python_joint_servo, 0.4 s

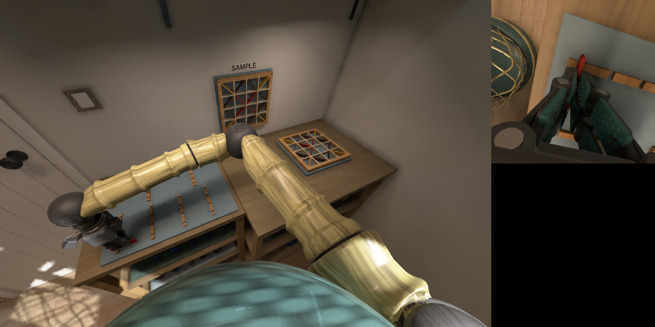R joints 89 -16 82 98 88 83 5, 394 411 846, -1 1 -100, 95 32 0, 5. Torso joints 605. Base. Camera 131 -8 1457, 71 -8 -70, -11 -99 0
arm.servo_j([1.548, -0.286, 1.440, 1.706, 1.534, 1.442, 0.096])
arm.gripper.move(0.005)
torso.move(0.605)
base.move(0.000, 0.000, 0.000)

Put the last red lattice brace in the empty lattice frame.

arm.servo_j([1.575, -0.206, 1.501, 1.779, 1.563, 1.491, 0.120])
arm.gripper.move(0.000)
torso.move(0.613)
